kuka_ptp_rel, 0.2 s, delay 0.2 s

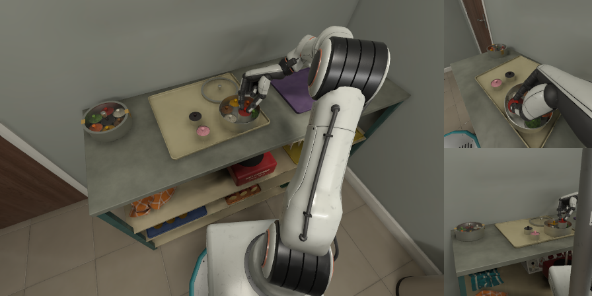R joints 18 39 82 18 96 -103, 614 9 120, -44 35 -82, 64 77 -1, 0, tips 22 51 176, 23 80 178, 9 64 89, -14 61 80, -31 60 72. Torso joints 461. Camera 14 150 716, 56 -4 -82, -8 -100 0

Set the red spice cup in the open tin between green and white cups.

PTP_REL {A1 -0.01, A2 0.05, A3 0.07, A4 0.07, A5 -0.11, A6 -0.04}
GRIP(0.1)
